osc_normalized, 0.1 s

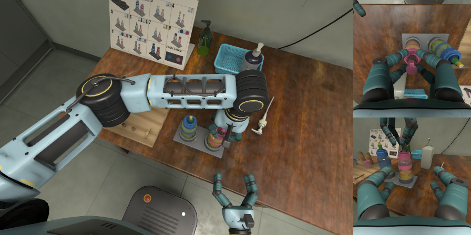R 325 -193 131, 94 33 -7, 33 -94 0, 82, tips 19 -49 131, 19 49 131, -19 49 131, -19 -49 131. L 439 -114 192, -2 -1 -100, 1 100 -1, 14, tips 19 16 131, 19 -15 131, -19 -16 131, -19 15 131. Base. Camera 211 -41 711, 39 14 -91, 36 -93 1

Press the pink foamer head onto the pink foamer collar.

[0.000, 0.000, 0.000, 0.000, 0.000, 0.000, -0.48, 0.000, 0.000, 0.000, 0.000, 0.000, 0.000, 0.000, 0.000, 0.000, 0.000, 0.000, 0.000, 0.000, -0.001, -0.010, -0.002, 0.005, -0.001, 0.75, 0.000, 0.000, 0.000, 0.000, 0.000, 0.000, 0.000, 0.000, 0.000, 0.000, 0.000, 0.000, 0.000, 0.000, 0.000]
